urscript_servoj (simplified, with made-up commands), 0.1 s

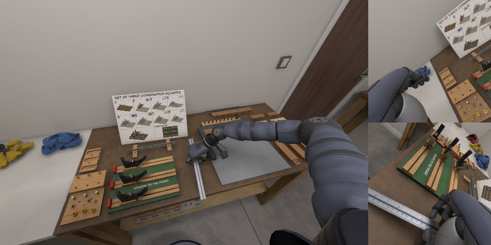R joints 75 49 -107 92 116 -39 -65, 478 -167 29, -1 0 -100, 4 100 0, 11, tips 18 28 107, 18 64 108, 6 45 63, -10 43 56, -22 42 51. L joints 102 97 -67 133 91 -86 37, 371 371 389, 0 0 -100, -100 0 0, 96, tips 15 12 123, 21 -106 124, 4 -106 125, -13 -107 122, -28 -104 102. Torso joints 802. Base. Camera 131 -20 658, 72 -18 -68, -24 -97 0
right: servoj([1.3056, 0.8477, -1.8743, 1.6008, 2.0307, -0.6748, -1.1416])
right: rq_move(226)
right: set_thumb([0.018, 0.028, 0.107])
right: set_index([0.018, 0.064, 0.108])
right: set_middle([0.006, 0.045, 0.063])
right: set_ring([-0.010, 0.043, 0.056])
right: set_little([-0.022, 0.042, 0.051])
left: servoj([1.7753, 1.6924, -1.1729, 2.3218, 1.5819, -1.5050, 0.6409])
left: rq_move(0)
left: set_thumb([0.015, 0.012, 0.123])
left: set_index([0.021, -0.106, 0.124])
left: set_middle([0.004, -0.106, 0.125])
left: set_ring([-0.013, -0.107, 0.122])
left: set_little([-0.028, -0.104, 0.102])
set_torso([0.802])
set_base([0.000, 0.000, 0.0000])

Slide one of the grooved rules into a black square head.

right: servoj([1.3364, 0.8921, -1.9288, 1.6551, 1.9537, -0.5537, -0.9504])
right: rq_move(255)
right: set_thumb([0.017, 0.033, 0.104])
right: set_index([0.019, 0.058, 0.106])
right: set_middle([0.006, 0.044, 0.064])
right: set_ring([-0.010, 0.042, 0.056])
left: servoj([1.7758, 1.6925, -1.1722, 2.3224, 1.5822, -1.5059, 0.6414])
set_base([0.000, 0.000, 0.0003])
